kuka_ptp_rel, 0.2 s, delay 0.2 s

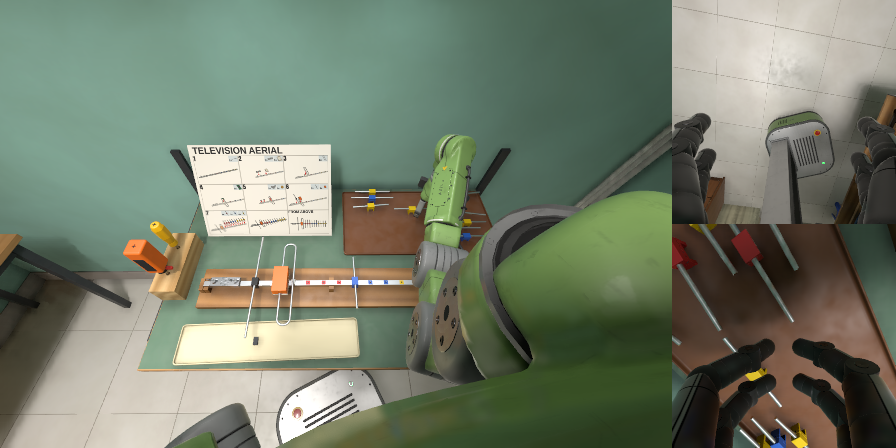R joints 42 7 48 52 131 135 -36, 447 -514 79, 2 1 -100, -57 82 0, 15, tips 19 -15 147, 18 16 147, -18 15 146, -18 -16 147. L joints 100 -30 75 73 75 -165 138, 19 540 135, 0 0 -100, 96 -28 0, 126, tips 18 74 147, 18 -74 147, -18 -74 147, -18 74 147. Torso joints 785. Base. Head -25 55. Camera 97 -31 761, 52 -24 -82, -42 -91 0

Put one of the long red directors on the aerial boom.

R: PTP_REL {A1 3.62, A2 13.27, A3 -9.54, A4 -9.45, A5 3.62, A6 -6.77, A7 -6.97}
R: GRIP(14.4)
